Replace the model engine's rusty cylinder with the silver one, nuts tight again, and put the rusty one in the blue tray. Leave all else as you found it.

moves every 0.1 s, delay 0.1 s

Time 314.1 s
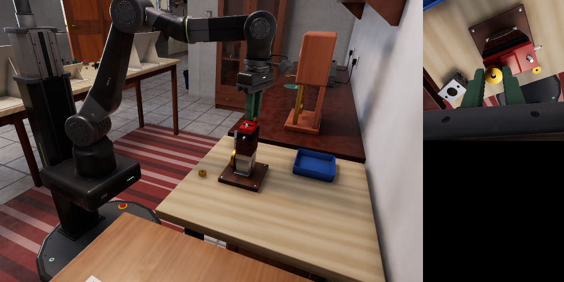C527 R532569423501600500442500419023e445507457

R498501500500447500500
R498501500499447500500
R498501500499447500500
R498501500499447500500
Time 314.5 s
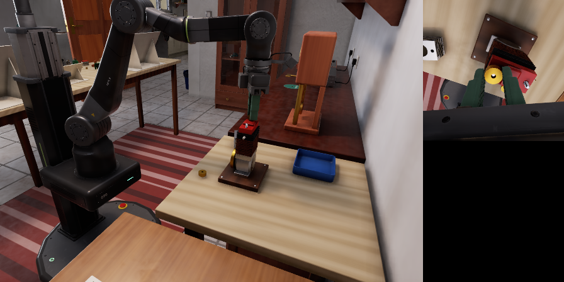C527 R532569423501600500517500401023e445507457

R498501500499447500500
R498501500499446500500
R498501500499446500500
R498501500499447500500
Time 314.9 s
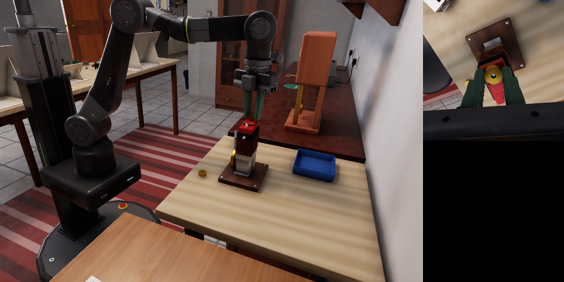C527 R532569423501600500582500442023e445507457

R498501500499447500500
R498501500499447500500
R498501500500447500500
R498501500500447500500
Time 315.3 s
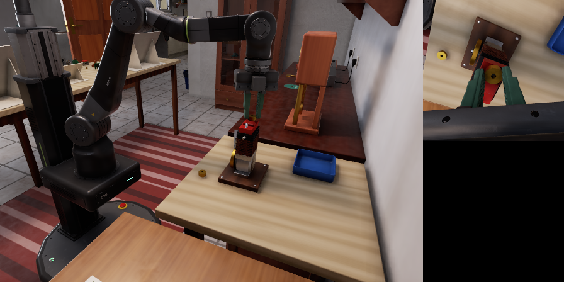C527 R532569423501600500599500517023e445507457

R498501500500447500500
R498501500500447500500
R499501500500459500500
R499501500500479500500
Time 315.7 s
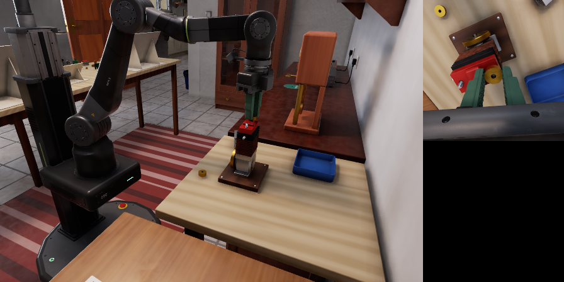C527 R532569423501600500558500582023e445507457

hold
hold
R499501500500501500515
R499501500500500500508
hold
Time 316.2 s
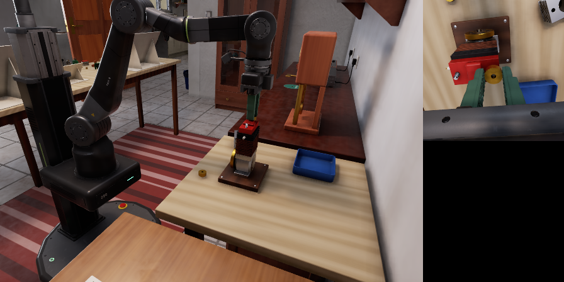C527 R532569423500600500542500591023e445507457

hold
hold
hold
R498500500499504500500
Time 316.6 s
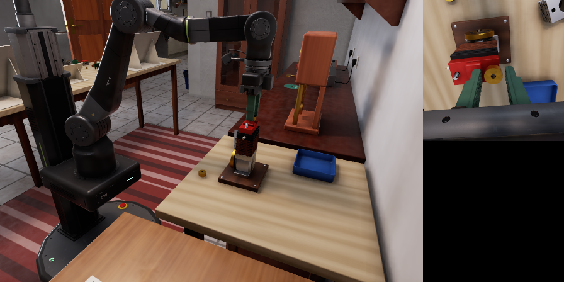C527 R532570423500600500542500591031e445507457

R498500500500522500500
R499500500500542500500
R499500500500551500500
R499501500500553500500
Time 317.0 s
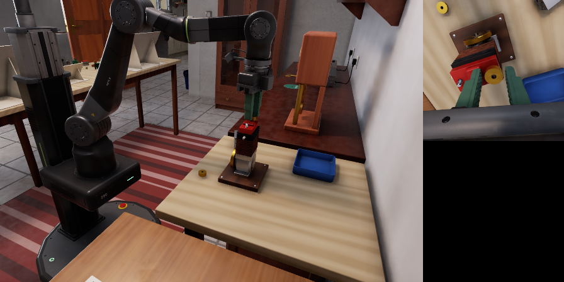C527 R532569423500600500568500573031e445507457

R499501500500553499500
R499501500500553499500
R499500500500553500500
R499500500501553500500
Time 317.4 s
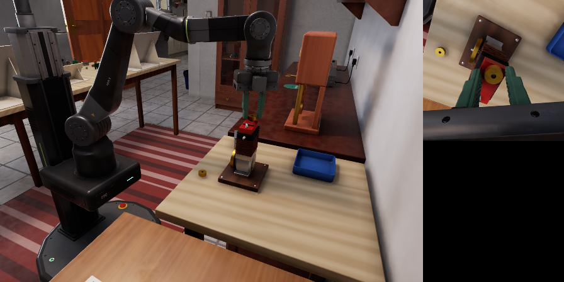C527 R532569423501600500600499504031e445507457

R499501500501553500500
R498500500500553500500
R499501500500553500500
R499501501500553500500
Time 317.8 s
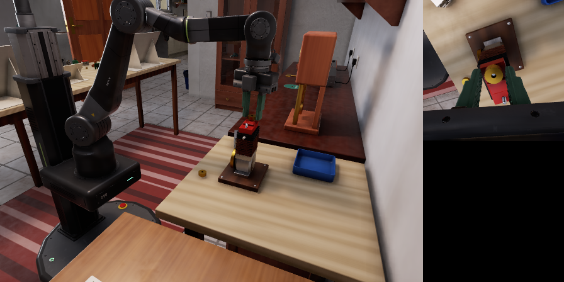C527 R532569423500600500574500432031e445507457

R499501500500553500500
R499500500500553500500
R499500500501553500500
R498500500501553499500
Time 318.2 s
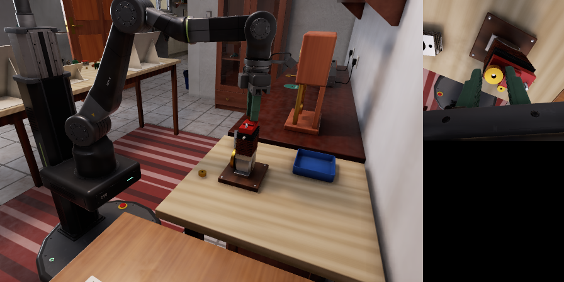C527 R532569423500600500504500400031e445507457

R498501500500553499500
R499500500500553500500
R499501500500553500500
R499501500500553500500
